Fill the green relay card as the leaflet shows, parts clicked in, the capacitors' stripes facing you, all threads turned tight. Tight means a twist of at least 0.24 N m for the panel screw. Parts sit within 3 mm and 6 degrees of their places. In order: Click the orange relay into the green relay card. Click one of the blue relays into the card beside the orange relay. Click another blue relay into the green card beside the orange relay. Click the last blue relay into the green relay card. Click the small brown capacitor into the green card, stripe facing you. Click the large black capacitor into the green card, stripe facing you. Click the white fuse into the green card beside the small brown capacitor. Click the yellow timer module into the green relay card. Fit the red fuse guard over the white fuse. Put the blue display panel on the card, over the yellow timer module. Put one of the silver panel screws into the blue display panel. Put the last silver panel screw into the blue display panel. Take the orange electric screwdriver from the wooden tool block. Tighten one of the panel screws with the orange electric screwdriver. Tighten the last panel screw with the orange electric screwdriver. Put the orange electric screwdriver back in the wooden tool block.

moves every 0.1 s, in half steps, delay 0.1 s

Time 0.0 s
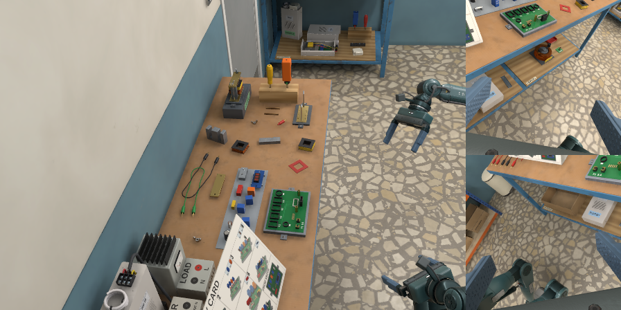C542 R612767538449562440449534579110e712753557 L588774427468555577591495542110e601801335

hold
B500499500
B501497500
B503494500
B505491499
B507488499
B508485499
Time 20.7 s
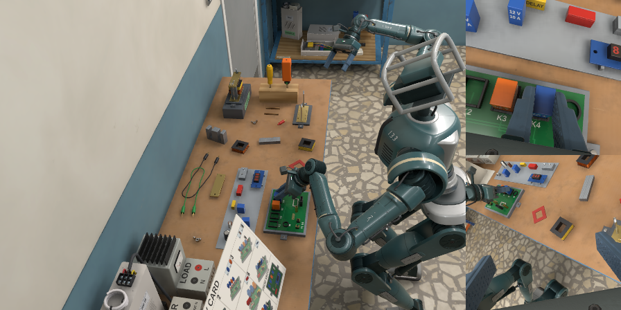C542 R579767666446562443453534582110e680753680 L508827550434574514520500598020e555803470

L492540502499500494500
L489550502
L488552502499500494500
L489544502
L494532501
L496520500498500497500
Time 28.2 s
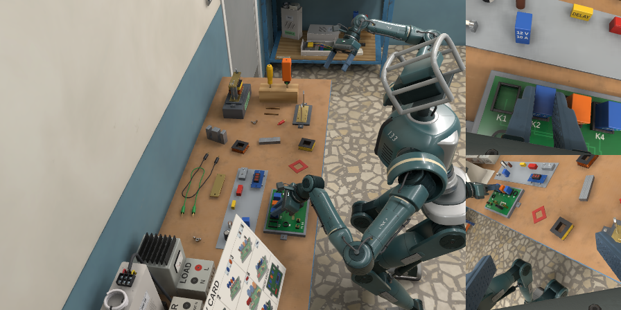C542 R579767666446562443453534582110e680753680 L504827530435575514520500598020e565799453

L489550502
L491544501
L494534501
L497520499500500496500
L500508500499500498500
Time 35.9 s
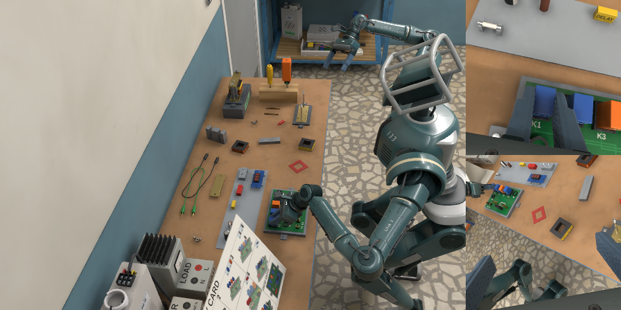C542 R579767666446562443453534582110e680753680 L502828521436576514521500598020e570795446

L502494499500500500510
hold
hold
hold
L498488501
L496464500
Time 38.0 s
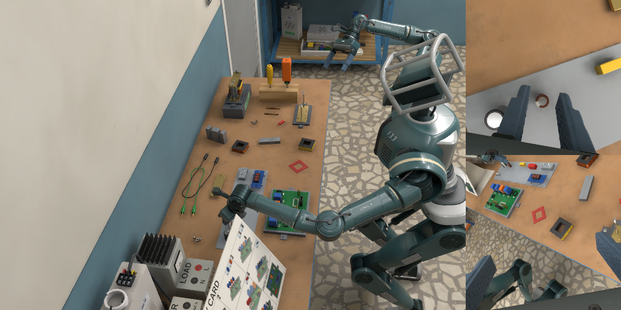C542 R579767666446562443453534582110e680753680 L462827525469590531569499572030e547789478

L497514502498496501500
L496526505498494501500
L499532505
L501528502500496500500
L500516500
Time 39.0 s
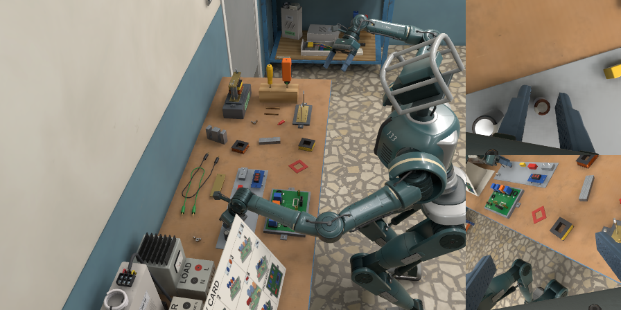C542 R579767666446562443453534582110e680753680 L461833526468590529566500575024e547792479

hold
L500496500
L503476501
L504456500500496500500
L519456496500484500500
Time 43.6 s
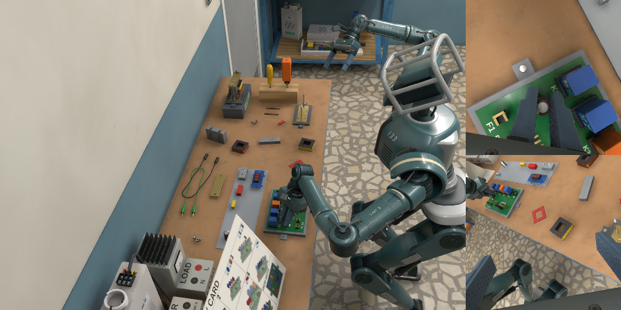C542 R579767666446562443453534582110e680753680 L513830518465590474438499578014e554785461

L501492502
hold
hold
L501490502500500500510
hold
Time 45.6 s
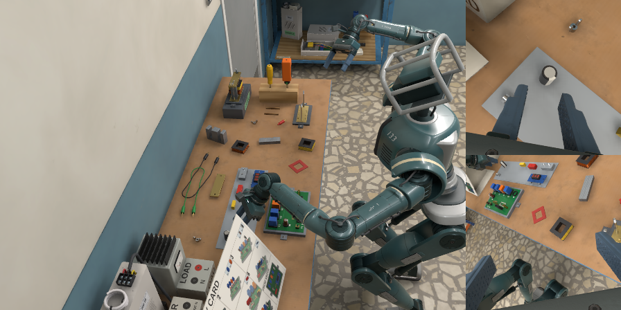C542 R579767666446562443453534582110e680753680 L468820511440579486474498597035e552780464

L453526495496514509500
L478526499
L493516500
hold
hold
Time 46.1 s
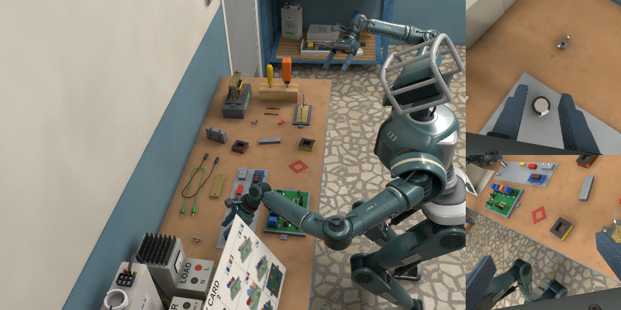C542 R579767666446562443453534582110e680753680 L459824510435575490483499599035e551783466

hold
L498514501500504500500
L498528501
L498532501500504500500
L499528503
L501518502
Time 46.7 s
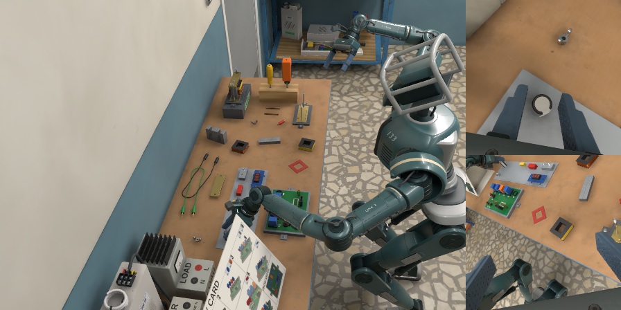C542 R579767666446562443453534582110e680753680 L458829510435575491485499599035e551785466

hold
L500500500
L500500500500500500465
hold
L500500500
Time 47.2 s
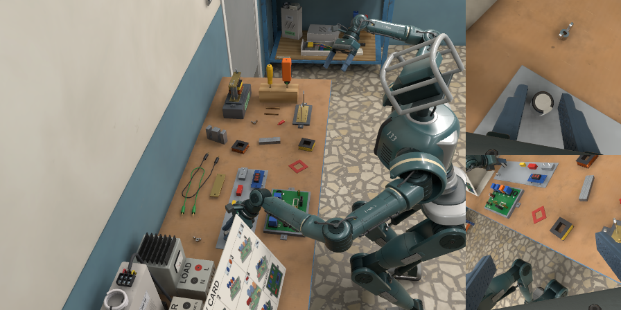C542 R579767666446562443453534582110e680753680 L458831510435575491486499599034e551786466

hold
hold
hold
L500496500
L500476500
L506456506500504500500
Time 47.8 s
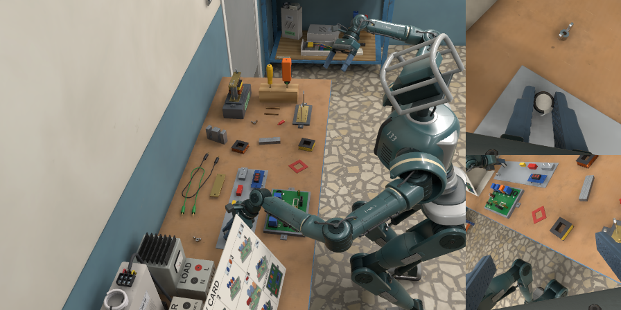C542 R579767666446562443453534582110e680753680 L458830510435575491486499599021e551786466

L524456526500514500500
L544468544500526500500
L555478556500534500500e515486473
L558482561500536500500e514486476
L561486562502536499500
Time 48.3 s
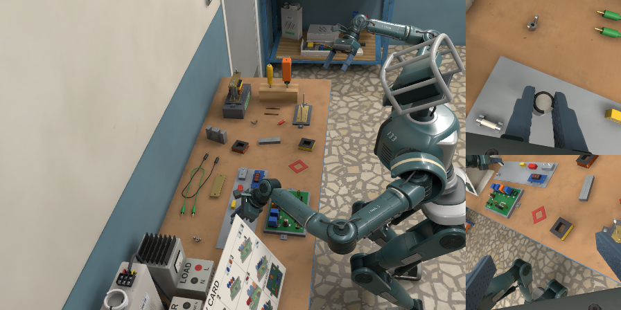C542 R579767666446562443453534582110e680753680 L468821520434575505506499600021e553782462

L561488562502536499500
L561486562500538500500
L560486560500538500500
L562486559500536500500
L563486561500536500500
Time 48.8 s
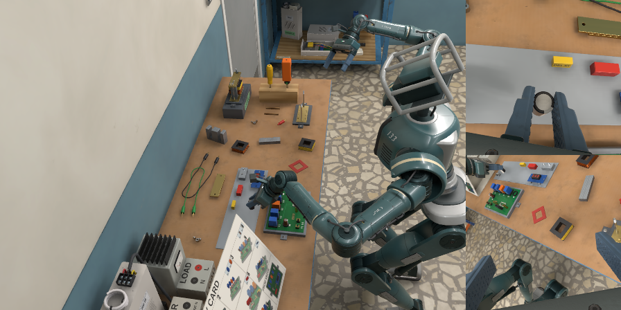C542 R579767666446562443453534582110e680753680 L485817537439575527539499592021e556781458

L562486559500536500500
L562486559500536500500
L564488560500536500500e496492505
L562494559500536500500e493494508
L556518553499532498500e493504508
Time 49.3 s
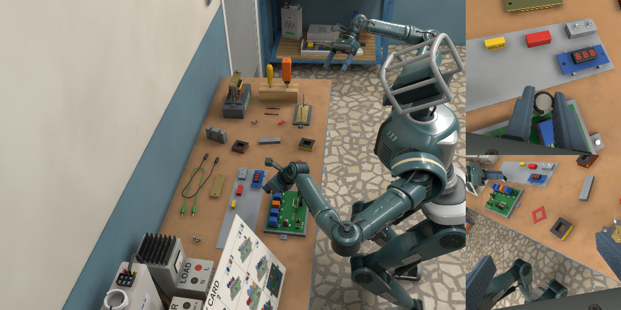C542 R579767666446562443453534582110e680753680 L502814553450575545567501574021e556780458

L549542546501526497500
L531550526502516499500
L512544509500508500500
L503528501
L500510500500500500500
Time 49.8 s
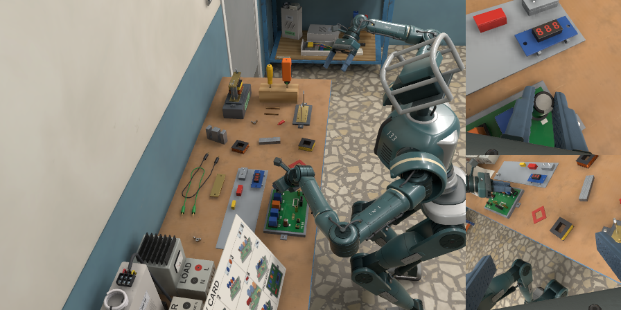C542 R579767666446562443453534582110e680753680 L510824561460575552579500561021e555784460

L500500500
hold
hold
L502504499
L502508499497500499500
L501508497
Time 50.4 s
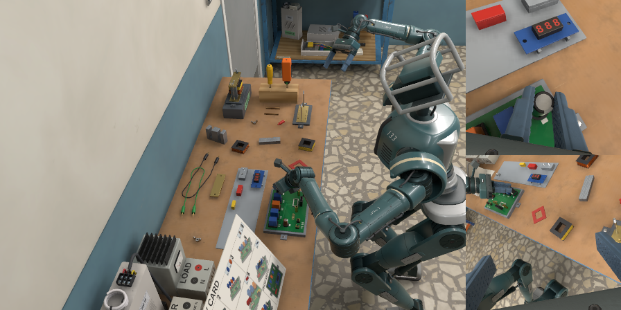C542 R579767666446562443453534582110e680752680 L510825560459575552579500562021e555784460

L500506500
L500506500
L500508500
L498516501
L498524504499500498500
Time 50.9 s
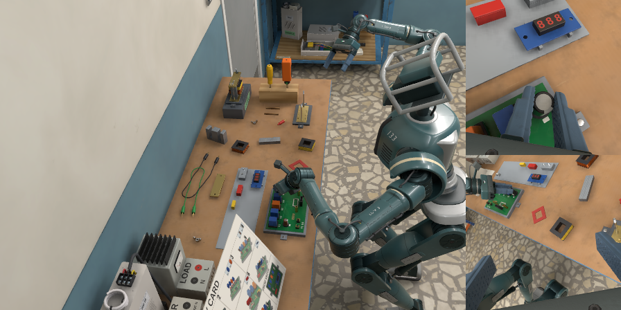C542 R579767666446562443453534582110e680752680 L510827560459576551579501562021e555785460

L497528506
L495538507498500497500
L495540507
hold
L498528504
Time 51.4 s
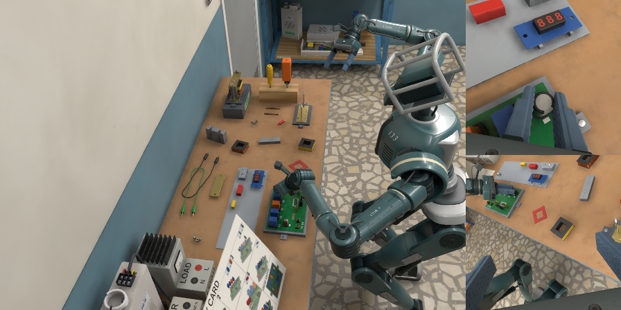C542 R579767666446562443453533582110e680752680 L510828560459575552579501562021e555786461

L498516501498500497500
L500504500499500498500
L502494499
L502492499
hold
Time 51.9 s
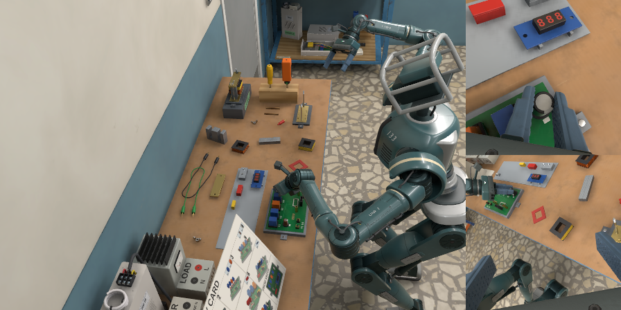C542 R579767666446562443453534582110e680753680 L510828560459575552579500561021e555786460

hold
L502492499500498500510
L502492499500498500506
hold
hold
L499488498
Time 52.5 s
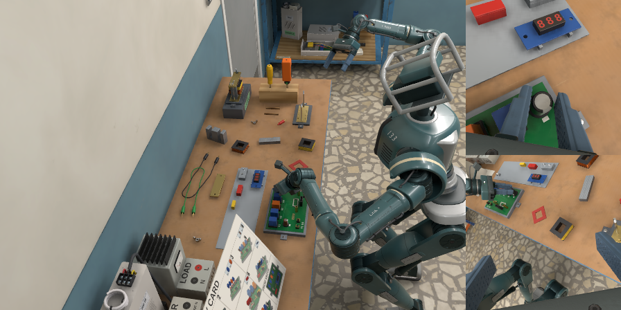C542 R579767666446562443453534582110e680752680 L510827560459575551578500562027e555786460

L499468498e498480497
L487460482500494500503e503474489
L469468453499484498500
L451484431499476498503
L444500419500472500500
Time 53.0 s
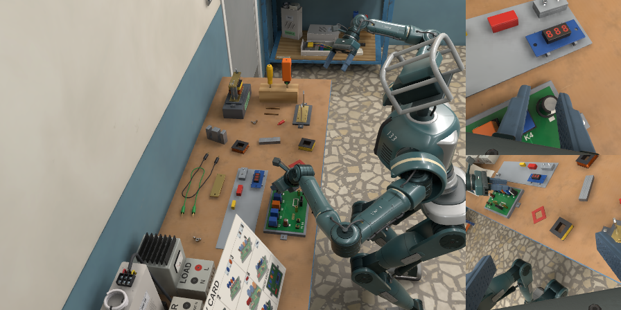C542 R579767666446562443453534582110e680753680 L507820556457576549575500566030e556782458

L443512413500470500503
L442514411499468498500
L443514413499468498504
L443514413499468498500e517496481
L444514415500470500503e514494485
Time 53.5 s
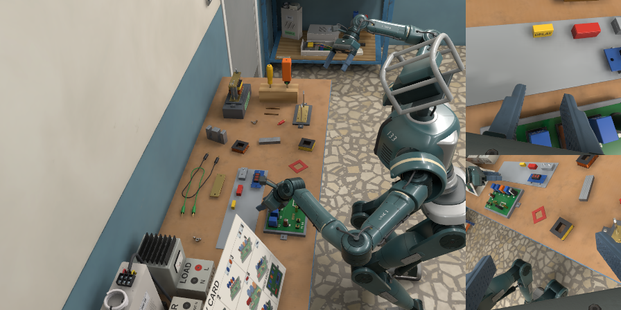C542 R579767666446562443453534582110e680753680 L492822533446576535554499584040e562782450

L443512413500470500500
L446514414499470498503
L447512415499470498500
L458516434498476501500
L476526463498486501500
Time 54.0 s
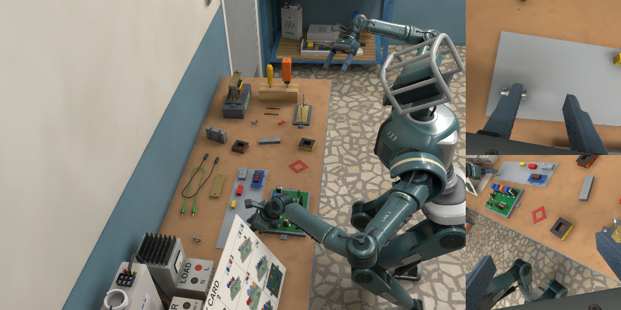C542 R579767666446562443453534582110e680753680 L477825510439577519528498596046e565782448

L490526483500494500500
L497514495
hold
hold
L498514501498498501500
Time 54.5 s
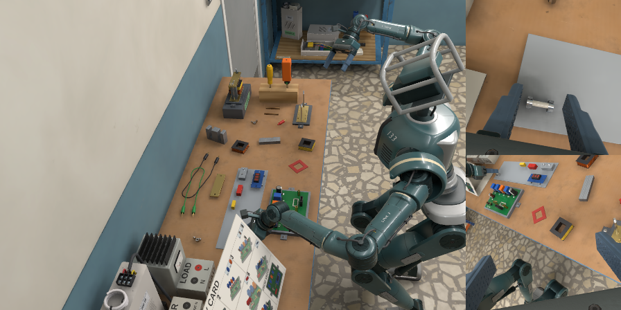C542 R579767666446562443453534582110e680753680 L474829504438577515522499598046e565783448

L497526502498498501460
L497522502500498500460
L497508499500500500460
L500500500500500500467
L500496500
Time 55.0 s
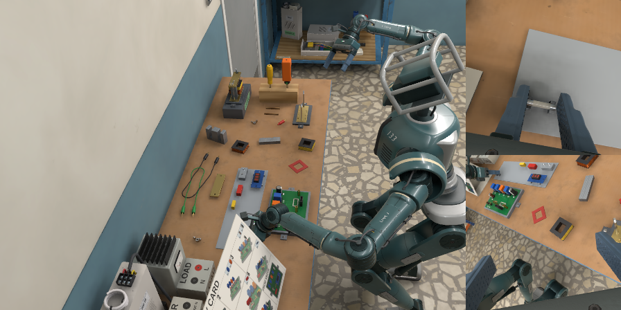C542 R579767666446562443453534582110e680753680 L473833505437577514521499598031e564785449

L500476500
L505454501
L528440509
L553442516e517476481
L576462523e526476473
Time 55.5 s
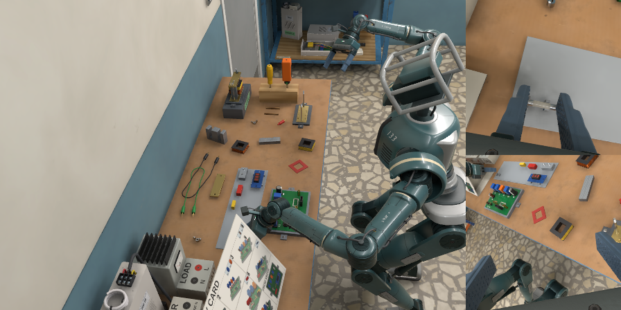C542 R579767666446562443453534582110e680753680 L476825505438577514520499598031e566782447

L591486526e531490473
L599498528e530498476
L600502530e526498481
L603502531
L603502531
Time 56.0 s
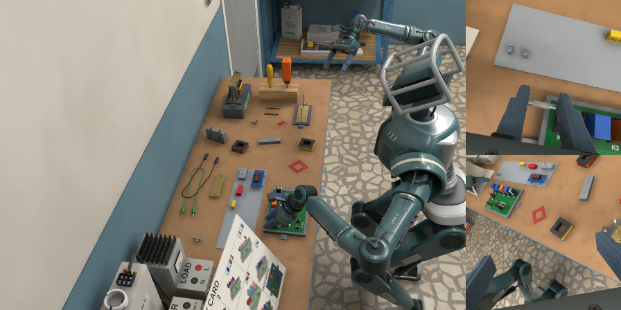C542 R579767666446562443453534582110e680753680 L500820512437577513520500598031e573779441

L597506528
L586512525
L558526517
L528536509
L509526504
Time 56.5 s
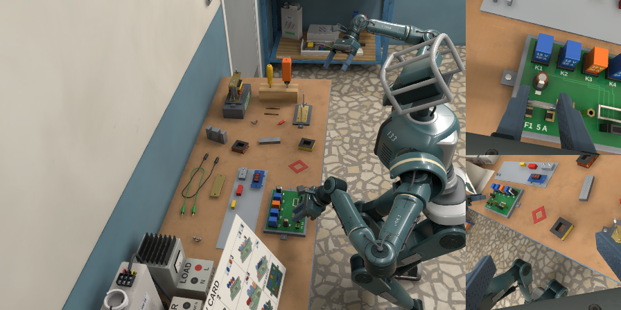C542 R579767666446562443453534582110e680753680 L523823519437577513520500598031e576780439

hold
hold
hold
L499510498
L498518497
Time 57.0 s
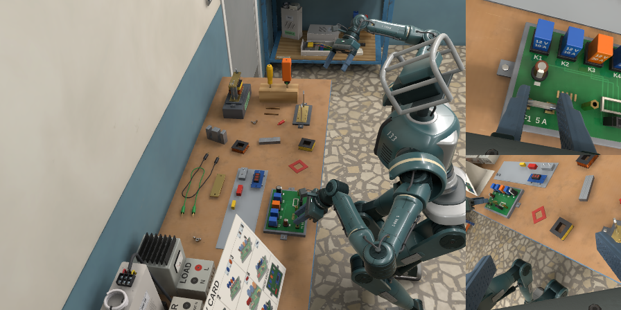C542 R579767666446562443453534582110e680753680 L524826519437577513520500598031e576782439

L499516498
L499510498
L498512501
L497518502499500498500
L494524501
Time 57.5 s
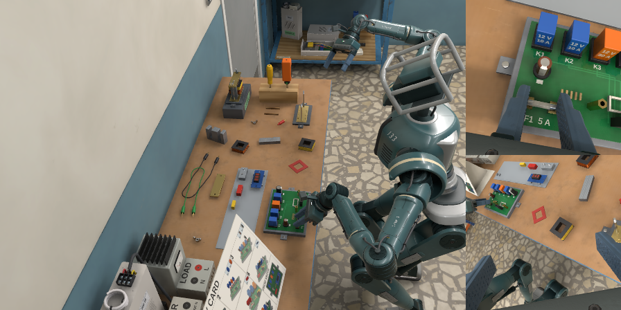C542 R579767666446562443453534582110e680753680 L524830519437577513520500598031e576783439

L494528501
L494530501500500496500
hold
hold
L497516499498500497500
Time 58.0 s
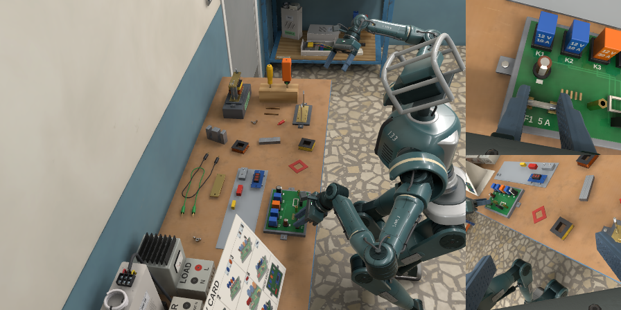C542 R579767666446562443453534582110e680753680 L524830519437576513520500598031e576783439

L500504500499500498510
L500502500499500498507
L500500500
hold
L500500500499500498496
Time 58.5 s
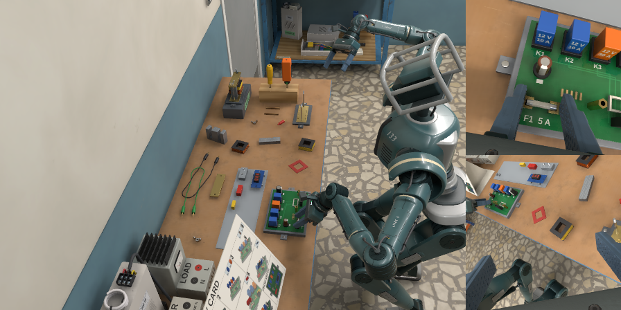C542 R579767666446562443453534582110e680753680 L524830519438577513520500598038e576783439

L500492500498500492500e491488505
L500486500496500481492e484482509
L500490500494500473500
L502500499493500467493
L502504499493500465500
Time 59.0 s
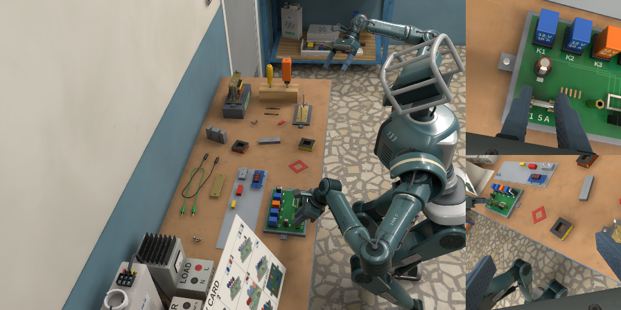C542 R579767666446562443453534582110e680753680 L524828519450586510520500598021e573780441

L502504499493500465492
L503504498491500464500
L503502498491500464496
L504502500493500465500
L504504500494500466495
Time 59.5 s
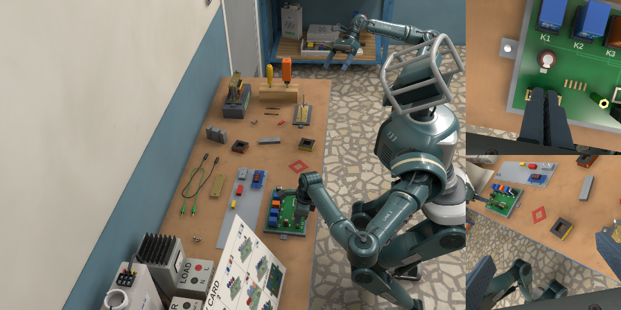C542 R579767666446562443453534582110e680753680 L525829519482598504521500598003e565779447

L504504500494500473500
L502506499495500482500
L502514499
L500522500
L500526500
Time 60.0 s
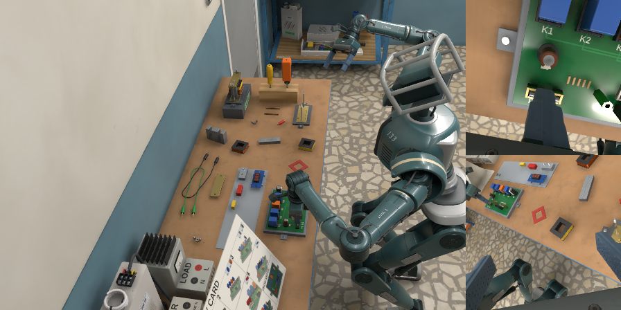C542 R579767666446562443453534582110e680753680 L526830518499600500521500598000e561780452

L502536499
L502534499
hold
hold
L500510500
L494484501499500498510e497488502
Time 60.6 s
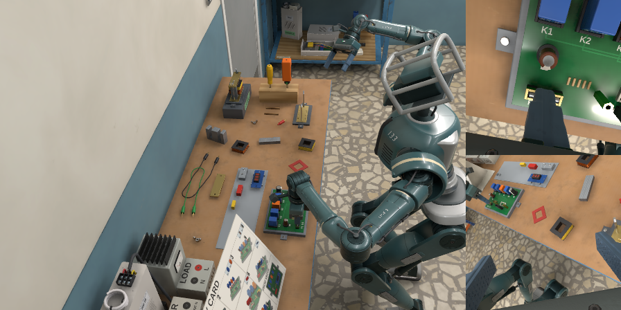C542 R579767666446562443453534582110e680753680 L526831519498600500521500598000e561780452

L473454513502500508508e491476508
L450436526505500518511
L423456539507500524500
L405484548508500530514
L398500552507502533500
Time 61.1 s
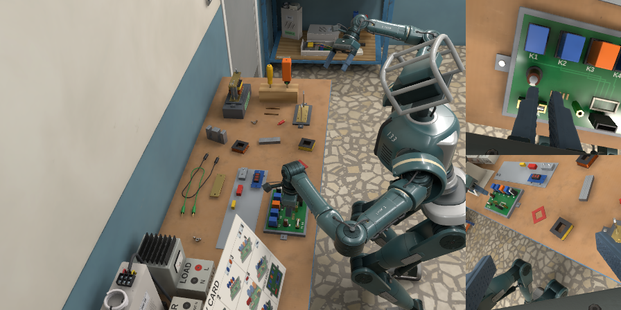C542 R579767666446562443453534582110e680753680 L516821524489599503521499598014e557776456

L398504552506502534508
L396508553507500535500
L399508553509502536509
L400506551508502534500
L398506552508502534508e478508550
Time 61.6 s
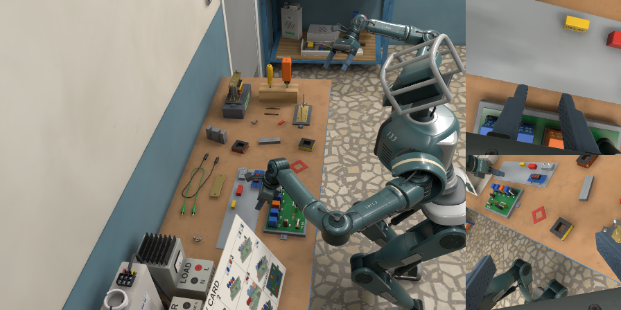C542 R579767666446562443453534582110e680753680 L489822537460591510522499598039e549779468

L404510550507502533500e480510550
L411514546506502531500
L443528530505500520500
L473536513504500511500
L493528504
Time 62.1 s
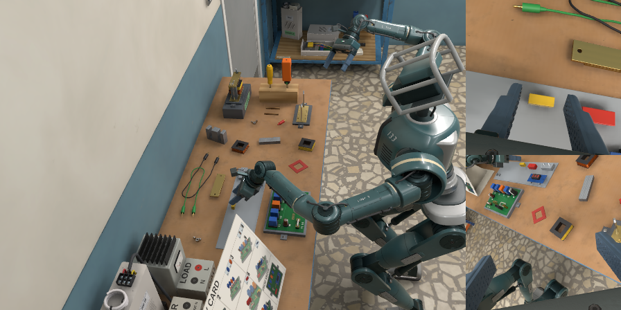C542 R579767666446562443453534582110e680753680 L466825549438577515523500597047e545783481

hold
hold
hold
L497512499500496500500
L497524502500494500500
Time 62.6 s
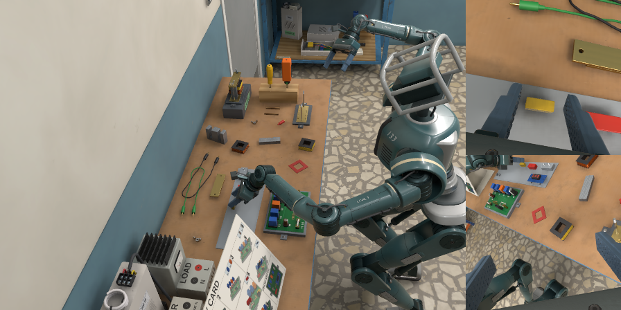C542 R579767666446562443453534582110e680753680 L465828550437576516523499597047e545785481

L498528501500494500500
L500524500
L500514500
hold
hold
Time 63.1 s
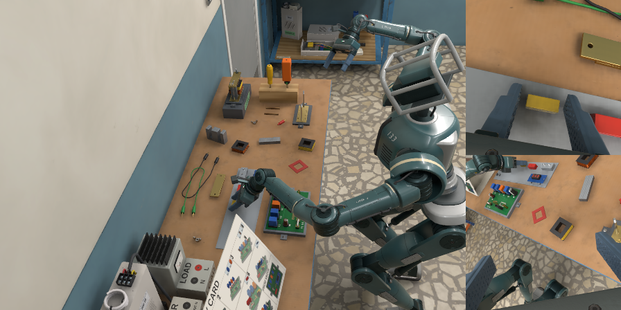C542 R579767666446562443453534582110e680753680 L464834550436576513519499598047e545788483

L500500500500500500460
L500500500500500500460
L500500500500500500460
L500500500500500500465
hold
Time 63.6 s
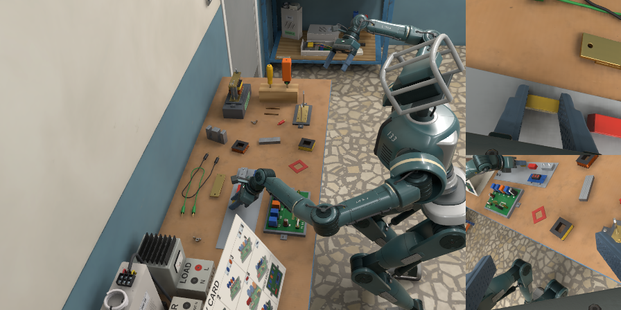C542 R579767666446562443453534582110e680753680 L464834550436576513519499598033e545788483

hold
L500488500
L500466500
L518450499
L549446497
L575456494
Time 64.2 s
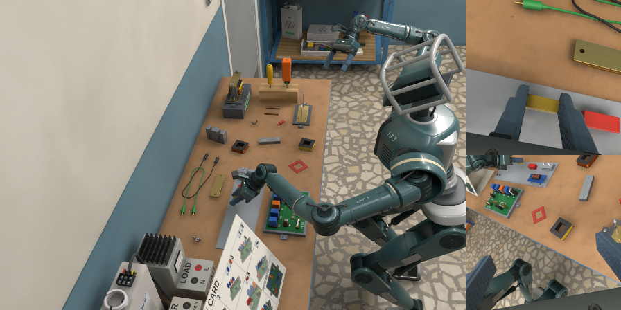C542 R579767666446562443453534582110e680753680 L467827550436576513519499598033e545785482

L593470493
L600482493
L603484491499502498500e519490457
L603486491e518488462
L604486493e514488469
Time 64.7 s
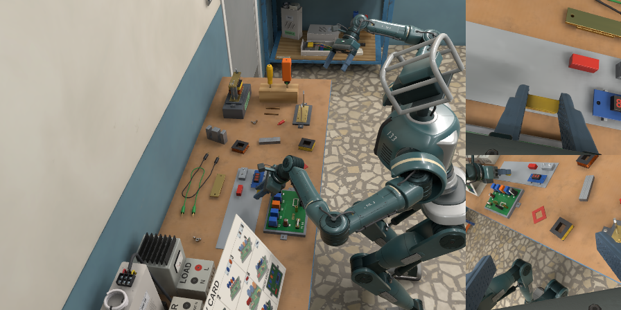C542 R579767666446562443453534581110e680753680 L492819548436575514520499598033e549782470

L604488493
L602486492
L597502493
L582532494
L557550495
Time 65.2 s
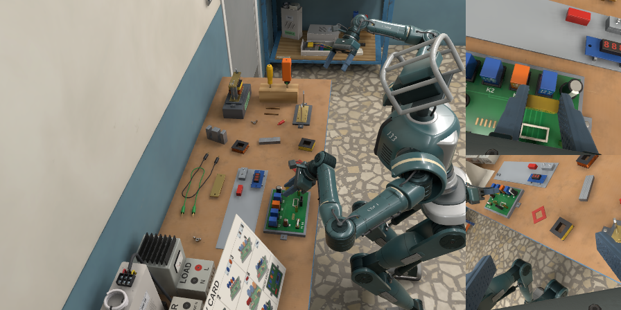C542 R579767666446562443453534582110e680753680 L519818546436575513520500598033e552781464

L529550497500502500500
L509538499e503512498
L503520501
hold
hold
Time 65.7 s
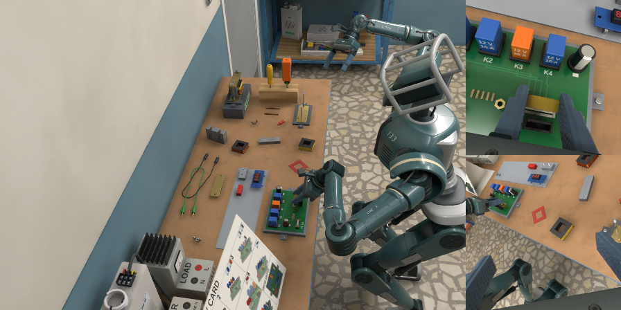C542 R579767666446562443453534582110e680753680 L524828545436575514521500598033e553786463

L500506500
L500512500500498500500
L499510498
L500506500
L500506500
L500508500
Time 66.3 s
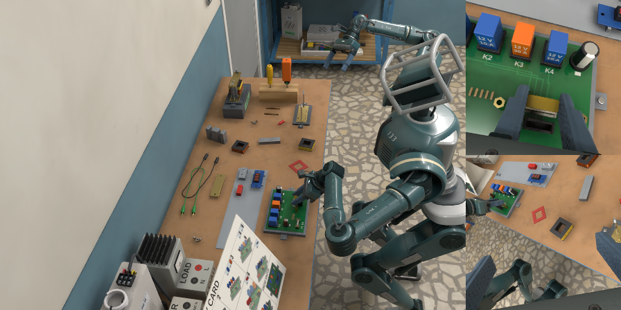C542 R579767666446562443453534582110e680753680 L524830545436576513520500598033e553787463

L497516499
L496522500499500498500
L494528501498500497500
L491536501
L491538501
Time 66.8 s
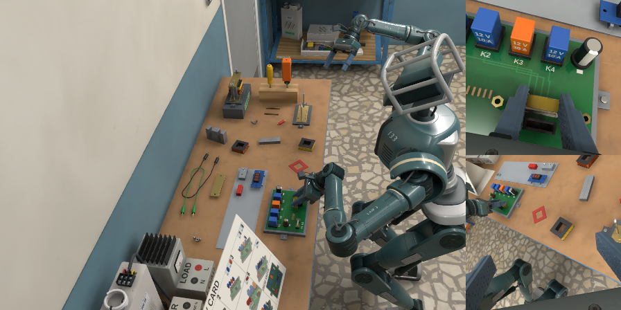C542 R579767666446562443453534582110e680753680 L524831545436575513520500598033e554788463

L491536501
L493526500
L497516499500500496500
L500504500499500498500
L502494499
